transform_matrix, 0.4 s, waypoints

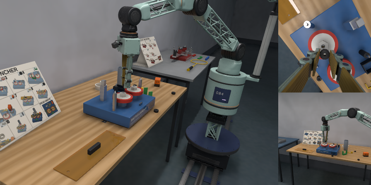R 969 -437 191, -3 1 -100, -64 -77 1, 28. Base. Camera 1953 96 570, -85 -39 -36, -45 89 9
matrix: 0.766 -0.643 -0.026 0.969 -0.643 -0.766 0.007 -0.437 -0.024 0.011 -1.000 0.191; gripper: 0.028
base: 0.000 0.000 0.000

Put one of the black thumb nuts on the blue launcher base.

matrix: 0.771 -0.636 -0.004 0.986 -0.636 -0.771 0.001 -0.440 -0.003 0.002 -1.000 0.179; gripper: 0.000
